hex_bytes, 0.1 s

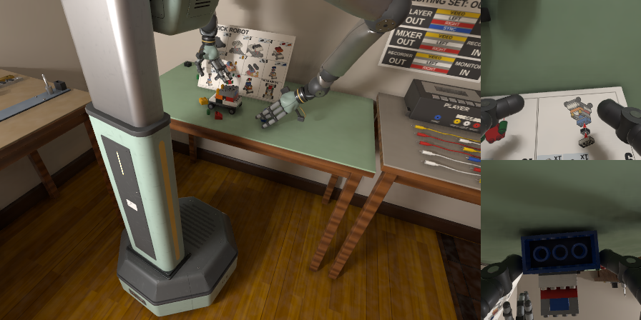R 146 528 977, -71 65 27, -35 1 -93, 63, tips 0 -41 145, 23 78 145, 0 40 147, -23 77 145. L -115 482 1210, 0 100 0, -87 0 49, 60, tips 0 40 137, 23 -103 129, 0 -38 139, -23 -102 129. Base. Camera 1299, 4 63 78, 100 -7 0

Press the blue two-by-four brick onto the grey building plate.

7F77F98037F291780C7F680080080080080080080080080080080080080080080080080080086F800800800800800800800800800800800800800800800
